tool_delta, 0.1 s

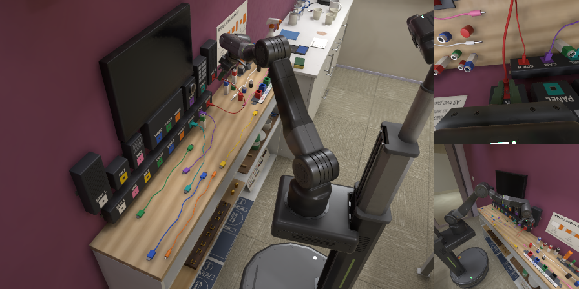R 18 927 1520, -39 90 19, -43 0 -90, 11. Base. Camera 1113, 0 67 74, 100 0 0

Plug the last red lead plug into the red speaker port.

R488500506500500500489 B500500500
